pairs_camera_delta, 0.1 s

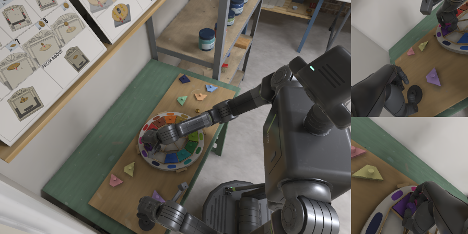R -112 147 1147, 6 57 82, -84 -42 35, 6, tips 18 31 107, 18 59 108, 6 45 63, -11 43 56, -22 42 51. L -82 353 914, 6 58 82, 87 37 -32, 14, tips 17 -27 106, 17 -68 108, 6 -44 74, -10 -40 66, -21 -39 59. Base. Camera 1051, -6 -57 -82

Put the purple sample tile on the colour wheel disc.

R: position x=+0 y=+0 z=+0 grip=+11 thumb thumb_x=+0 thumb_y=-7 thumb_z=+0 index index_x=-2 index_y=+10 index_z=+0 middle middle_x=+0 middle_y=-1 middle_z=+4 ring ring_x=+0 ring_y=-1 ring_z=+3 little little_x=+0 little_y=-1 little_z=+2 | L: position x=+0 y=+0 z=+0 rotation rx=+0.0 ry=-0.1 rz=+0.0 grip=+1 thumb thumb_x=+0 thumb_y=+0 thumb_z=+0 index index_x=+0 index_y=-1 index_z=-1 middle middle_x=+0 middle_y=+0 middle_z=+0 ring ring_x=+0 ring_y=+0 ring_z=+0 little little_x=+0 little_y=+0 little_z=+0 | base forward=+0 left=+0 turn_left=+0.0
